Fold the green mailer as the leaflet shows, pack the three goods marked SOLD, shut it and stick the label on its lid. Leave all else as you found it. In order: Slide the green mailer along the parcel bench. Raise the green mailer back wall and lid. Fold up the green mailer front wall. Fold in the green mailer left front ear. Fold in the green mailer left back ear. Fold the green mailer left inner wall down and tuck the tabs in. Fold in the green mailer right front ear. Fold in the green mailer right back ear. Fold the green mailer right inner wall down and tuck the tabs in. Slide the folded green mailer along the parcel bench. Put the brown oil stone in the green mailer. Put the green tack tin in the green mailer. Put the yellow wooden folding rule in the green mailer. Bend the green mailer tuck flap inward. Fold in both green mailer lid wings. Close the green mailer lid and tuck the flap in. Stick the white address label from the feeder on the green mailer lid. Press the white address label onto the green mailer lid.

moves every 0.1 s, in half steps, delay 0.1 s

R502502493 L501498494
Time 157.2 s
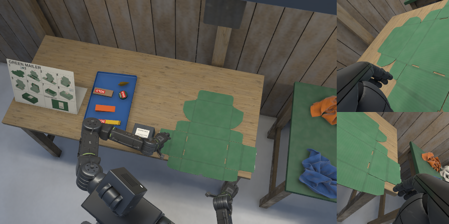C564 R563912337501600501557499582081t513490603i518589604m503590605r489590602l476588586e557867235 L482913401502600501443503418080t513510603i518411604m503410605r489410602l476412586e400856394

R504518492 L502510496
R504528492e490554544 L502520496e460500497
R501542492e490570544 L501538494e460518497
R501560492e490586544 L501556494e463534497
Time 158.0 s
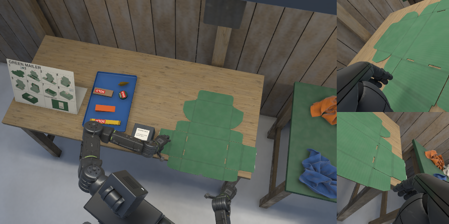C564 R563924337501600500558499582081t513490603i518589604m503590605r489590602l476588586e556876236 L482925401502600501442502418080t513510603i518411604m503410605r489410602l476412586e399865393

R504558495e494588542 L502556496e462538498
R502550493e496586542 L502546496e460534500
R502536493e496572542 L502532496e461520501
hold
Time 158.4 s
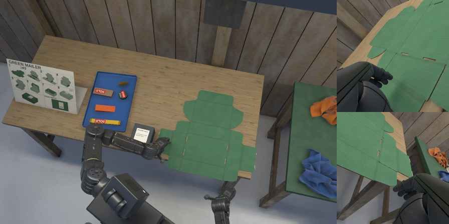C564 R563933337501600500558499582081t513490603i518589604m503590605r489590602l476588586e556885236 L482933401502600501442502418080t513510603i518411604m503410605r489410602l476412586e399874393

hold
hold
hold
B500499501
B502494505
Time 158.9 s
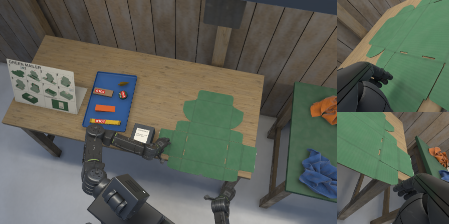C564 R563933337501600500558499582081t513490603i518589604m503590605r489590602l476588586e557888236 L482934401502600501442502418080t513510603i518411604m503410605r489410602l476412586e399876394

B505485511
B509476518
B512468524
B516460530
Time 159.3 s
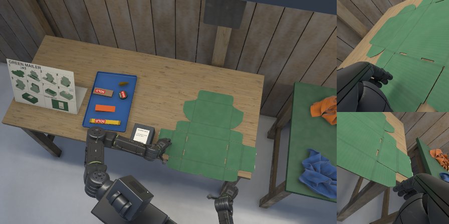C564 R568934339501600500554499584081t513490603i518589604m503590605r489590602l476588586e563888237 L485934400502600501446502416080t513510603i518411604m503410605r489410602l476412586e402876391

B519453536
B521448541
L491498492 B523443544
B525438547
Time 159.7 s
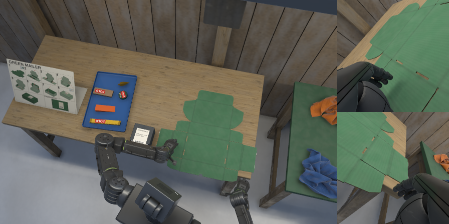C564 R585935347500600500545500589081t513490603i518589604m503590605r489590602l476588586e587888244 L495934399501600501455502411080t513510603i518411604m503410605r489410602l476412586e409876380

B525435550
B526434552
B526433551
R486494488 B526435549
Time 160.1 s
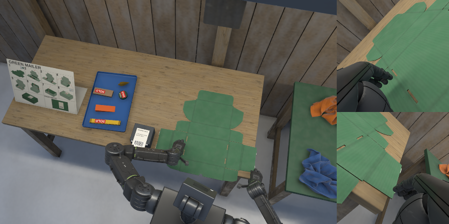C564 R603935359499600500531500595081t513490603i518589604m503590605r489590602l476588586e619889257 L507934397501600501469502405080t513510603i518411604m503410605r489410602l476412586e419874365

B524437548
R489502505 B524441546
B525444544
B521449538
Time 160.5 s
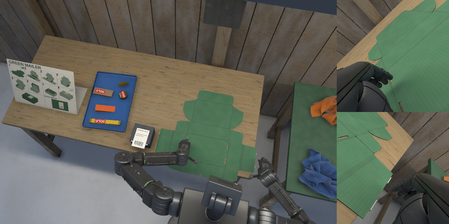C564 R615934375500600500518500598081t513490603i518589604m503590605r489590602l476588586e648890276 L515935399502600501482501402080t513510603i518411604m503410605r489410602l476412586e433873352

B517455533
L498502484 B513462528
R502506493 B510470522
R503508498 B507479516
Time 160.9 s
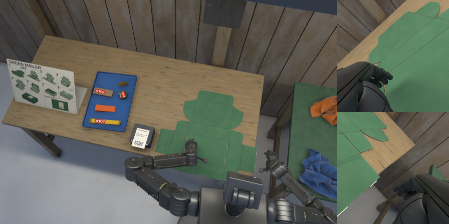C564 R626933384500600501508499600081t513490603i518589604m503590605r489590602l476588586e669888291 L524933399502600502492502400080t513510603i518411604m503410605r489410602l476412586e447874346

B505488510
hold
hold
hold
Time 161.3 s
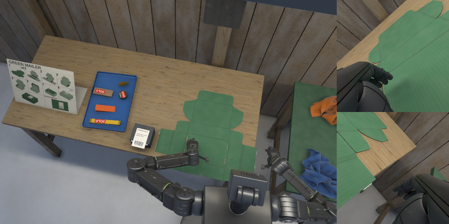C564 R627934388500600500505500600081t513490603i518589604m503590605r489590602l476588586e675888297 L525934400502600502494502400080t513510603i518411604m503410605r489410602l476412586e451874344

hold
L504506495
R510506493
hold
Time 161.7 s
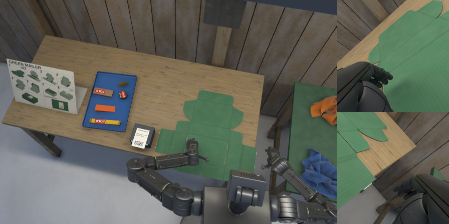C564 R628934388500600500505500600081t513490603i518589604m503590605r489590602l476588586e675888296 L525934400502600502494502400080t513510603i518411604m503410605r489410602l476412586e451874344

hold
hold
hold
R505504494 L502500496500500500500t501500500i500499500
Lt520487502i501492497m500496500r500499500
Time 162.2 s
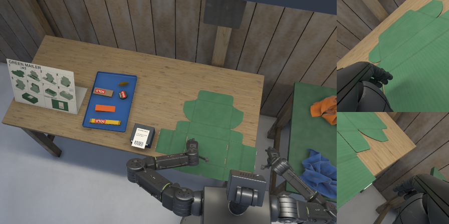C564 R627934388500600500505500600081t513490603i518589604m503590605r489590602l476588586e675888296 L525934400502600502494502400080t513510603i518411604m503410605r489410602l476412586e451874344

L501500494t544462495i502484491m500486497r499492497l499498499
R507504492 Lt549438479i504471480m500473490r498483492l496493495
Lt525425463i504474479m500472487r497479489l492488490
Lt495437464i503484485m500476484r497479485l492488489
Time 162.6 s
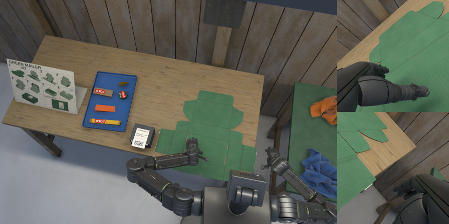C564 R627934388500600500505500600081t513490603i518589604m503590605r489590602l476588586e675889297 L525933400503600502494502400063t563466593i520390593m503390600r488398597l474408583e451874344

Lt483462478m500488490l494492492
Lt485484491m500493493r499491491l497496495
Lt491493497
Rt501500500i500501500 Lt494497499l499498498
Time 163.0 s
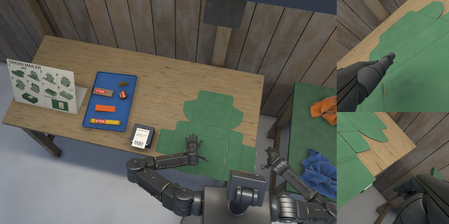C564 R627934388500600500505500600081t513490603i518589604m503590605r489590602l476588586e675888296 L525933400503600502494502400025t551415564i522382585m503372586r486380583l467399575e451874344

Rt520513502i501508497m500504499r500501500 Lt497498499
Rt544538495i502516491m500514497r499508497l499502499 Lt500500499
Rt549562479i504529480m500527490r498517492l496504497 Lt499499500l500498498
Rt525575463i504526479m500529487r497521488l493510492 Ll500497496
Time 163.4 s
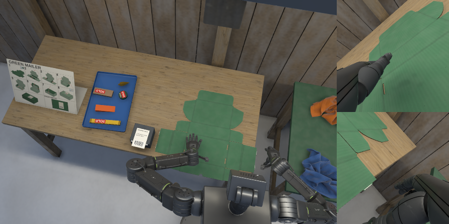C564 R627934388500600500505500600075t545511603i519599600m503599604r489595601l476589585e675888296 L525933400503600502494502400024t547413562i522382585m503371585r486378582l467398573e451874344

Rt495563464i503516485m500524485r497522485l491515485 Ll500498498
Rm500512490r498512490l494512488 Ll499498498
Rt485517491r499508492
Rt491507496m501502497r499504495
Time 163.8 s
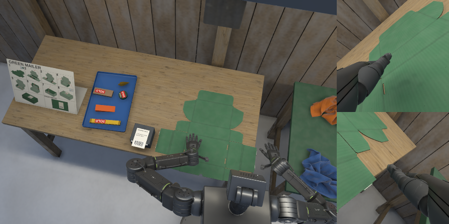C564 R627934388500600500505500600027t554582565i522618585m503627588r486618586l468601575e675888296 L525933400503600502494502400023t547413563i522382585m503371585r486378582l466396571e451874344

R493506490503498500500t494503499 L498506491501506502500i500497497
R450510482506488501500t497502499 L488510484504520499500
R401512473510478503500 L477514475509536498500
R366516467514472502500 L466518468512546496500i500498497
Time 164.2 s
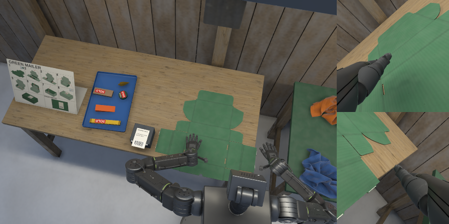C564 R623934387499600502502498600023t547587562i522618585m504629586r485622582l467601574e674890296 L524934399503600503489504401024t547413563i522380583m503371585r486378582l466396571e450873343

R352516465514468502500 L461520464512550496500
R351516463514468502500 L460522462512552496500
R352516465514468502500 L462524461512552496500i500499498
R352518465515468504500 L462526461512552496500
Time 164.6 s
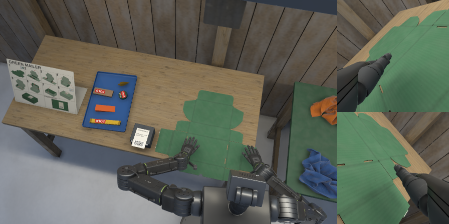C564 R599936382497600509484490598023t547587562i522618585m504629586r485622582l467601574e663901298 L518936395507599509462511408024t547413563i522381583m503371585r486378582l466396571e442868333

R352520465515466504500e405556557 L464530462511552495500
R354524463515468504500e408548557 L467536462509550496500
R369534467512470503500 L473548463508544494500
R407558474508478501500 L482564469506534495500
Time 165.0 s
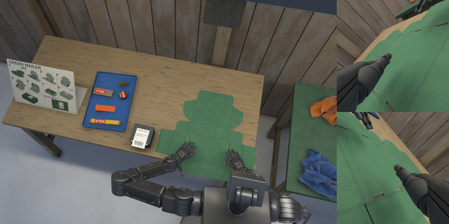C564 R575938377493598517468482593023t547587562i522618585m504629586r485622582l467601574e650910299 L512940390513598512438518424024t547413563i522381584m503371585r486378582l466396571e437863325

R448578483 L490578470503522498500
R480582490 L500580473500510497500
R497572492 L505572474
R500554493 L508558477
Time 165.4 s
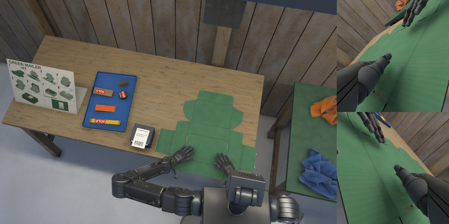C564 R565949376492598519461479590023t547587562i522618585m504629586r485622582l467601574e643914299 L510949389516598514429521433024t547413563i522381584m503371585r486378582l466396571e437866324

R502538493 L508546477
R501524494
L506522478i501499498
Ri500502497 Lm501502502
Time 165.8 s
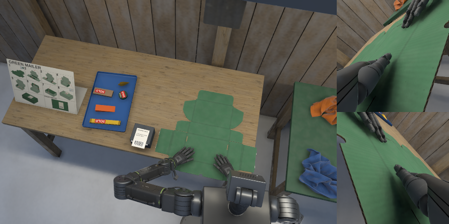C564 R565953375491598519461479590024t547587562i522619583m504629585r485622582l467601574e642915297 L510954389516598514428521434026t547413563i521379582m503369583r485378581l466396571e439870323

Rm499499501 Lr500501501
Lm502503504
Ri501502497m499499502 Li502503502r500502502
R514510485 L518522467i502501499m502504505
R528514474499498498500i501502497 L532526452494496499500i502501499m502505505
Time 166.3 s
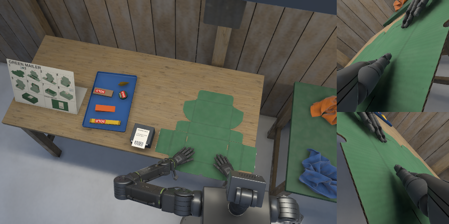C564 R565954376491598520461478589025t547587562i522620583m503630584r485622582l467601574e642915296 L510954389516598514428522434026t547413563i521379581m503369583r485377581l466396571e439871323

R551516458499496498500i501501497m500499501 L553520441497494500500i503501498m502505505r500502502
R570514443i500501497m500498502r500499501 L570518426e532548526
R585512433497496500500i500500498l499502498 L582516412496492501500r501502503
R593512424497496500500i500501497r500499502 L590518396495494504500i501500500m503504505r501502503
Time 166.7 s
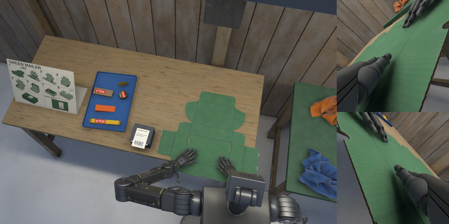C564 R571954371491597520460478589026t547587562i523622580m504632583r485623580l467602574e648912292 L516954385517597516430523433025t547413563i523380580m503370584r485379582l466396571e440875321

R595512423497494500500i500501496m500496505l499502498e581442495 L591518391495496504500i499498499m503505505r501500501
R594512421i500502495m499495506r500498503l500502498e578438498 L589512405498498504500i498500502m504505506
R583512431496496498500i500501497r500499502e566442506 L581510421501500504500r502503504
R572512440i500499502l500501498 L569510435501500504500i499501502r502504504
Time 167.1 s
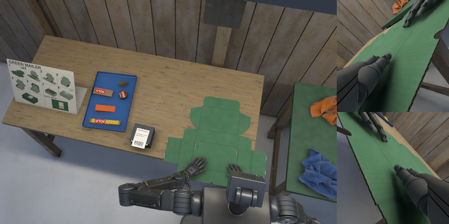C564 R585955360489597520457477587027t547587562i523622578m504631583r485623580l466603572e662902283 L530955371517597515433522429027t547413563i523378579m502368582r484376579l466396571e443884317

R552512457496498498500m499494507 L548510450i500501502m504506508r502504505
Rr500498503l500499501 Li500501502m504507508r502503503
R517512483m499493508 Li500502503m504508509
Rr500497504 Lm503509509r503504503
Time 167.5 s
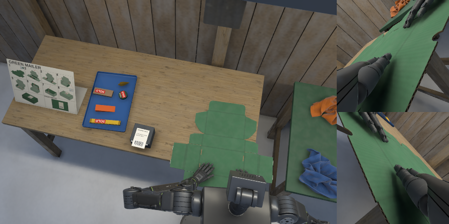C564 R594955354489598519455478587027t547587562i523622579m504632582r485624580l467604570e669893278 L538954364517597516435523428026t547413563i522378580m504369583r484377580l466396571e448890315

R508512491i499499502m500492509r500497503 L503512490r502503503
Rm500491510 Li501503503r502503504
R510512490i499497503m500490510r500496504 L505512489m504509510r502502502
R514512482498504497500i500498502m499490511r500496503 L508512484499506506500i501502502r502503504
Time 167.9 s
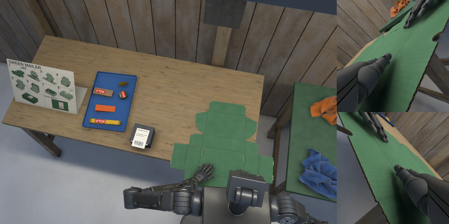C564 R594955353489598519455478587027t547587562i523622579m504632582r485623580l467603572e669893277 L539954364517597516435523428026t547413563i522379581m503370583r485378581l466396571e448890315

R520514473499506496500i500498502m499489511r500495504 L515512479499508506500m504510510
R524514465499506496500i500497503r500497503 L518512477499510506500m504509509r501504504
R524514465499506496500m499489511r500495504 L518512477500510507500m504509510r501504504
Ri500497504r499497502 Li501502502m504510510
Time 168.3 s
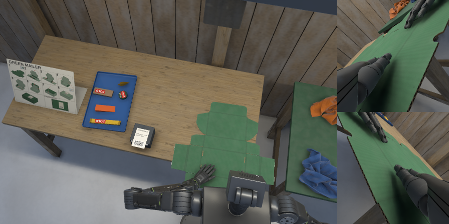C564 R595954351489598519457478588026t547587562i522621580m504631583r485623581l467603572e669891275 L540954362518597515434523429025t547413563i522379581m504370584r486378581l466396571e448891315

Ri500498503r499497502 Lr501504505
Ri500497504m500488512r499498500 Lm503511510
hold
Rr499499499 Lr500504504
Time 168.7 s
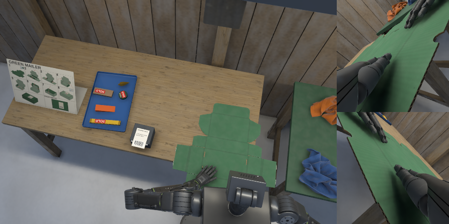C564 R596954348488598519459478588026t547587562i523621580m504631583r485623580l467603572e670890272 L542954361518597515433523430025t547413563i522380582m504370585r486378582l466396571e449892315

R511512495i500497503r500498500 Lm503511511
R511500495m499487513r500498501 L501502492
R511484495i499497504m499486514r500498502 L501484492
R512468496502500493500i499496504r500499502 L501468492r501503503
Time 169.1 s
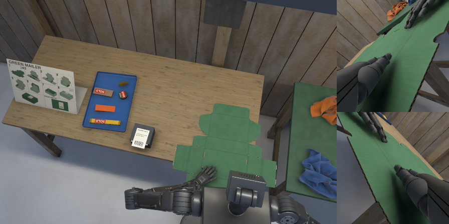C564 R596954348489598519459478589026t547587562i523621580m504631583r485622579l467603572e670890272 L542954361518597515433523430024t547413563i523380582m503371585r485379582l466396571e449892315

R512456496i499498502m499487512r500503499 L498458491i500499499r500501501
R534458522508490497500i500501498m499490508r500502500 L488466477497516500500m501507506r499497497
R564472550512478503500m500502498r500500502 L468484454493532490500i499499499m498494495
R587496558513468511500i501502498m500508493 L455500436491546484500m497492493
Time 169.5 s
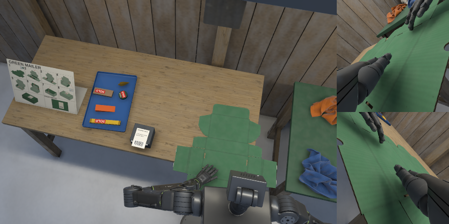C564 R598948349490598519458479588017t547587562i522618584m503617597r485624579l467603572e673886274 L542947360516597515430522432019t547413563i523380582m507382596r486381585l466396571e447888317

R612502574516468518500m500510492 L448514416483550480500r500499499
R627490595521468519500m500508492r500500499 L455532402477546479500m499495495
R625488599521468522500 L465546419480540483500m500497496
R606506586510464520500 L479552441485528486500m500498497
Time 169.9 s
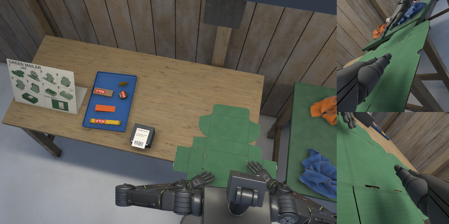C564 R613944368479594528444465575023t547587562i523620582m503626589r485622582l467603572e682875284 L535947350528596502418525449023t547413563i522380582m504373588r485379582l466396571e439876315

R610490620511466512500r500501499 L489554441m500498497
R616494624502468499500r500502498 L499548444485504496500m500498497
R609504618492466489500r500501498 L503542450
R585504619489462481500r500502498 L504540452
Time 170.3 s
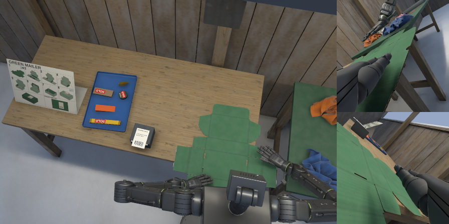C564 R629942389466590529433455559024t547587562i523620582m503628586r485622582l467603572e685868301 L532952349533594496413528460023t547413563i522380582m504373588r485378582l466396571e439874318

R558504616488460477500r500500499 L506538454
R525520595493464473500r500499500 L504540455
R495540571498470474500r500499501 L505540456
R450540547507474485500 L504534455m499498498
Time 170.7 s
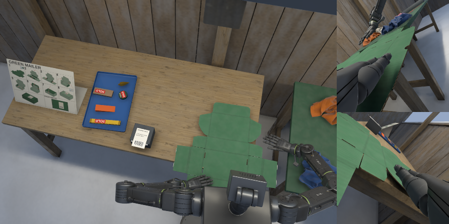C564 R642944408473595516418468547024t547587562i523620582m503628586r485622581l467603572e679870321 L532956349533594495413528460024t547413563i522380582m504372587r485377581l466396571e440876318

R408522530514476505500 L506526454m499498497l501500500
R377500521515476521500
R357486515518476531500 Lm500498497r500502502
R347476511519474536500 Lm500498498r500502503l500501500
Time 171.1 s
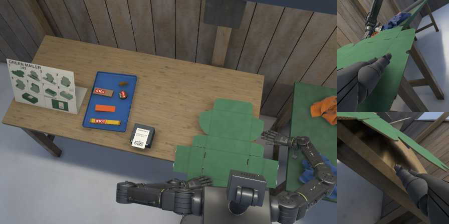C564 R642951417478596517413473541024t547587562i523620582m503628586r485622582l467603572e672875331 L532958348533594495413528460024t547413563i522380582m503372587r485377580l467396571e440878318

R339468504518472539500 L505518456492498499500m500497497r499503503
R334458498517472540500 Ll499501500
R331450490515470541500 Lm500498497
R328442485516470543500 Ll499500499
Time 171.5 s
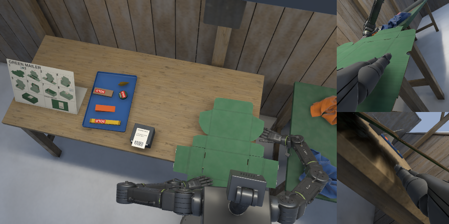C564 R630952422465591522416459536024t547587562i523620582m503628586r485622582l467603572e665881336 L532958349533594496413528460024t547413563i522380582m503371586r485378582l467397572e441878318

R325436482518468544500 L504516455l499500498
R342438477516470538500 L504502452m500498498l499500498
R364440473 L504480452r500502502l499499497
L504460472494494502500m500498497l499498496
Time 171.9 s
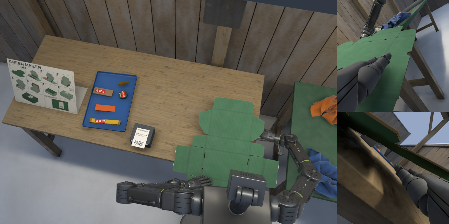C564 R618950425451584525422446531024t547587562i523620582m503628586r485622582l467603572e659886338 L532957349533594496413528460024t547413563i522380582m503371586r485379582l467398573e440878318

L504450502501492502500m500500499r500499500
L507462567511486502500m500501501r500498498l500498497
L512480638520482503500l500499499
L514520634518484501500r500498498l500498498
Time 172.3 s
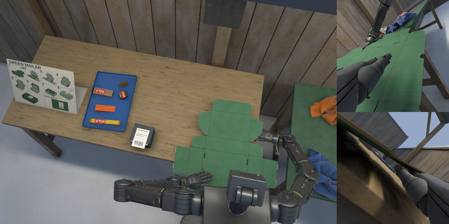C564 R616950425449583525423444530024t547587562i523620582m503628586r485622582l467603572e658886338 L532948356531595501414529459025t547413563i522380582m503370584r485378582l466397572e438872320

L512558583m500501501r500498497l500499498
L509578533r500498497l500498498
L507584502l500501500
L507570490r499500500l500501501
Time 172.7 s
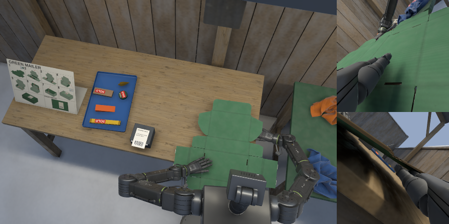C564 R617950425450583525423444531024t547587562i523620582m503628586r485622582l467603572e658886338 L533953375530595510416531455024t547413563i522380582m503371585r486378582l466396571e443877326

Ri500501499m501500501 L506556481i500501501r498500500
R401446471m501501500 Lm499503504r497502502
Ri500501498 Li500503504m500506508r497502503
Ri500501498 Li501504506m500507509
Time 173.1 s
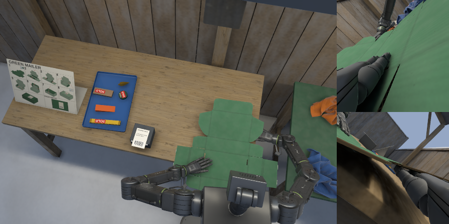C564 R615949424449582525423443529025t547587563i522620582m504629586r485622582l467603572e658886339 L533958376532594514416535459028t546412561i522375575m504366579r486374577l466396570e445882325

Li501505507m500508510r498504504
Ri500501499 Li501506508m500508511r498505505l501502503
Ri500501499 Lt501502503i501509511m500510512r498506506
Li501509511r498506506l501503504
